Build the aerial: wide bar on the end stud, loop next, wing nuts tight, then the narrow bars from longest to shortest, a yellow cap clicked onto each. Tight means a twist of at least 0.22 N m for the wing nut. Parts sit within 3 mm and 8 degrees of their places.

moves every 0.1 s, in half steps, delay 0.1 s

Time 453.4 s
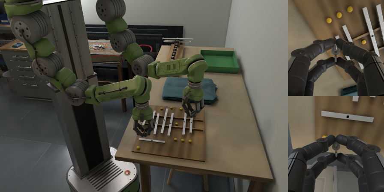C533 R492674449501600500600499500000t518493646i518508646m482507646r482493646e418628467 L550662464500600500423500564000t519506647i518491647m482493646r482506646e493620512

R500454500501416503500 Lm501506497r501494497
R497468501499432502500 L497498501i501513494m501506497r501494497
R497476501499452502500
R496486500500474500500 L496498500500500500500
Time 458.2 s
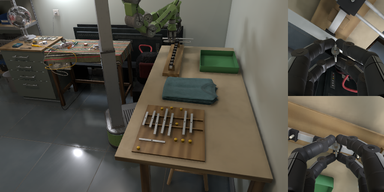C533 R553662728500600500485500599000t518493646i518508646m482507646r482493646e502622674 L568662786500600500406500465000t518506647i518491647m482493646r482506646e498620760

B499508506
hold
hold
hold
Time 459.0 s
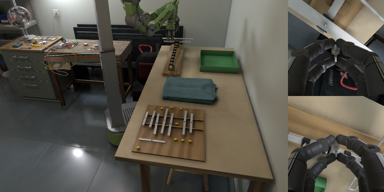C533 R551662733500600500483500599000t518493646i518508646m482507646r482493646e501622679 L565662791500600500407500463000t518506647i518491647m482493646r482506646e496620765

hold
hold
L512514498
L523530501
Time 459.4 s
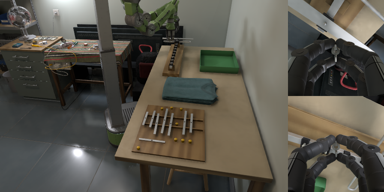C533 R551662734500600500483500599000t518493646i518508646m482507646r482493646e501622679 L565662792500600500407500463000t519506647i518491647m482493646r482507646e496620765

L529536503
L526532504499500497500t500490496i500515493m500508497r500492497
L514520502t500489495i500516492m500509496r500491496
Li500517492
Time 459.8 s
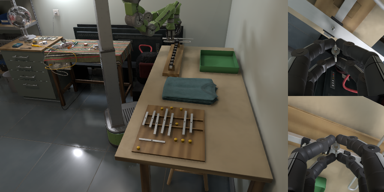C533 R551662734500600500483500599000t518493646i518508646m482507646r482493646e501622679 L570668792499600500407499463000t519506647i518491647m482493646r482507646e499619766

Lt500490496i500515493m500507497r500493497
Lt499492496i500513494m500505498r500495498
L500498496
L508502480
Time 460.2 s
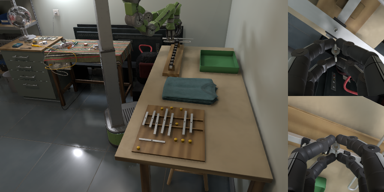C533 R551662734500600500483500599000t518493646i518508646m482507646r482493646e501622679 L571670793500600499407500463000t519506647i518491647m482494646r482506646e499619766

L515506463
L514510460
L508512471
L502514486
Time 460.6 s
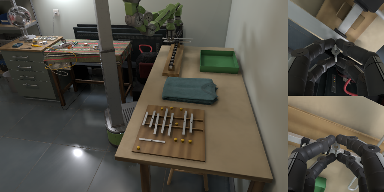C533 R551662734500600500483500599000t518493646i518508646m482507646r482493646e501622679 L574672787500600499407500463000t518506647i518491647m482493646r482507646e500619764

Ri500486493r500512495 L499514493
L497514497t500491496i500514494m500506497r500493497
Lt500490496i500515494m500508497r500492497
Lt500489495i500516493m500509496r500491496
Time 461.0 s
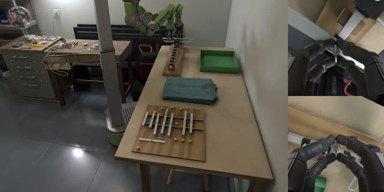C533 R550662733500600500483500599000t518493646i518507646m482507646r482493646e501622679 L574673786501600500407501463000t518506647i518491646m482494646r482507646e501619763

hold
hold
L495504496
L495498496
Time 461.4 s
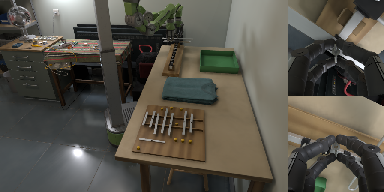C533 R551662733500600500483500599000t518493646i518507646m482507646r482493646e501622679 L575673786501600499407501463000t519506647i518491646m482495645r482506645e501619763

L495496496500500500500
L495496496
L495496496t499492497i500513495m500504499r500496499
hold
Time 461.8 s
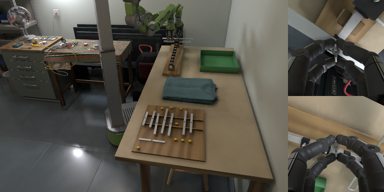C533 R551663734500600500483500599000t518493646i518507646m482507646r482493646e501622679 L574673785501600499407500463000t519506647i518491647m482494645r482506645e500619763

Li500513494
Lr500494498
hold
L500500500
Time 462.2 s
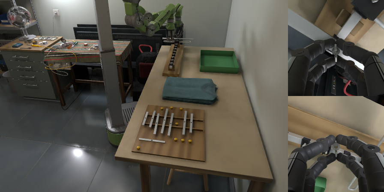C533 R551662733500600500483500599000t518493646i518507646m482507646r482493646e501622679 L574672785501600499407501463000t518506647i518491647m482494646r482507646e500619763

L500500500499500502500
L500502500
L498506499
L496510498
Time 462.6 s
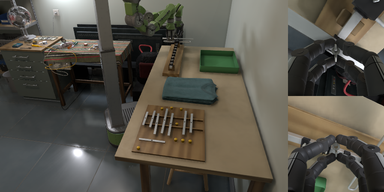C533 R551662733500600500483500599000t518493646i518507646m482507646r482493646e501622679 L574673785500600499407500463000t518506647i518491647m482494646r482506646e501619763

L496512500t500490496i500514494m500506497r500493497
L497506501r500495498
Lt500491496i500513495
Lt499490495i500514494r500494497
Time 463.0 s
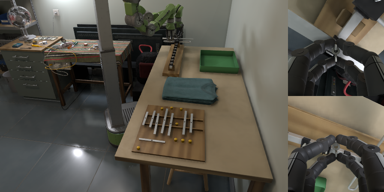C533 R551662733500600500483500599000t518493646i518507646m482507646r482493646e501622679 L574674785500600499407500463000t519506647i518492646m482494646r482506646e501619763

Lt499489495i500515493m500507497r500492496
L498504499500508500500i500516493
L500504500500550500500
L500502500502596501500
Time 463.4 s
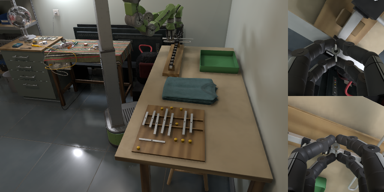C533 R551662733500600500483500599000t518493646i518507646m482507646r482493646e501622679 L574674786500600498405500468000t519506647i518492646m482495645r482506646e501619763

L501502498502620501500
L501504498502626501500
L501504498500628500500
L499504497500628500500m500510495
